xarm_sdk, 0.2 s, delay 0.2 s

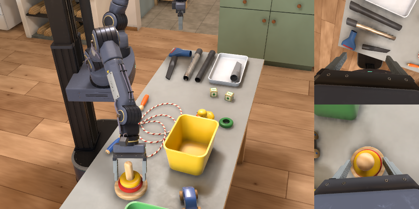R 284 -795 813, 2 -53 -85, -100 -4 0, 89. L 433 107 1009, 0 0 -100, 0 -100 0, 110. Base. Camera 509 -1664 1778, -10 80 -59, 99 9 -5
right.set_servo_cartesian([284.1, -794.6, 813.4, 180.0, -32.1, -88.0])
right.set_gripper_position(686)
left.set_servo_cartesian([432.5, 107.1, 1008.8, -179.9, 0.1, 0.0])
left.set_gripper_position(850)
base.move(0.0, 0.0, 0.0)

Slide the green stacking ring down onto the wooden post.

right.set_servo_cartesian([283.3, -789.1, 820.7, 179.9, -32.0, -87.2])
right.set_gripper_position(689)
left.set_servo_cartesian([432.5, 106.9, 1008.8, -180.0, 0.1, 0.0])
